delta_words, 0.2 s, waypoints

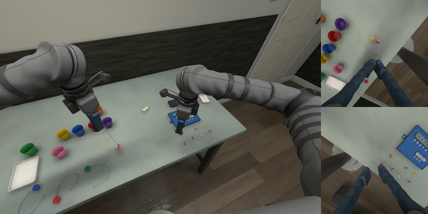R 85 488 346, -5 100 0, 34 2 94, 20. L -224 402 293, 0 100 1, 74 1 -67, 0. Camera 648, 0 72 69, 100 0 0

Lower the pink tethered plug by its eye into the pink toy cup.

R right 46 up 5 away 1 ccw 8 tipright 3 L left 56 up 18 near 2 tipaway 0 close 1
